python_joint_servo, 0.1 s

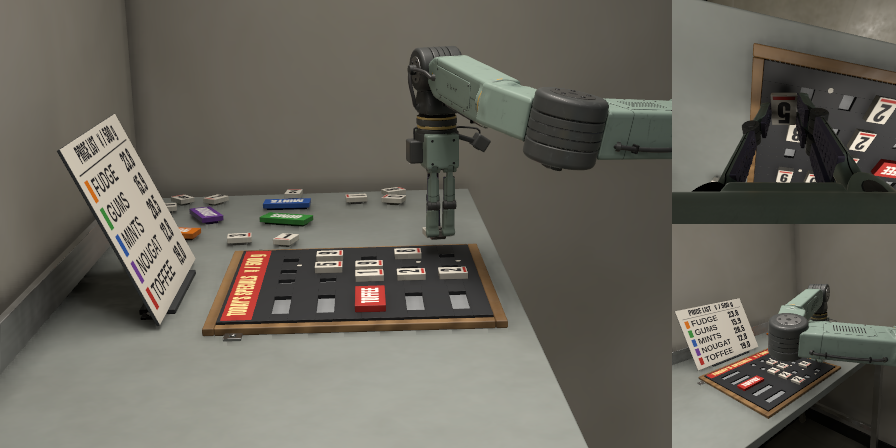R joints -42 96 80 116 81 96 98, 640 -127 62, 1 0 -100, -11 99 -1, 31. Torso joints 619. Base. Camera 860 1618 485, -3 -97 -23, -100 4 -4
arm.servo_j([-0.726, 1.672, 1.389, 2.030, 1.406, 1.682, 1.708])
arm.gripper.move(0.031)
torso.move(0.619)
base.move(0.000, 0.000, 0.000)

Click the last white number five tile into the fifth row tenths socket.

arm.servo_j([-0.804, 1.645, 1.394, 2.085, 1.425, 1.689, 1.885])
arm.gripper.move(0.023)
